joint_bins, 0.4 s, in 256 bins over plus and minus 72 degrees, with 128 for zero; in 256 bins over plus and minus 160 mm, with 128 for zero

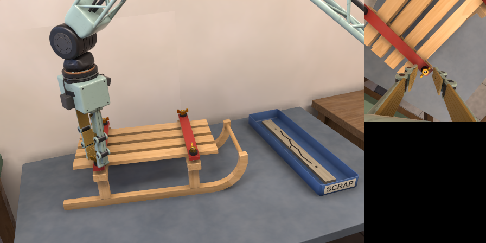R joints -31 47 87 -1 46 115, 784 451 193, 1 0 -100, -99 -11 -1, 48. Torso joints 146. Base. Camera -97 773 764, 72 -52 -47, -61 -79 -5

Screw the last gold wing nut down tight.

128 128 128 128 129 65 69 128 128 128 128
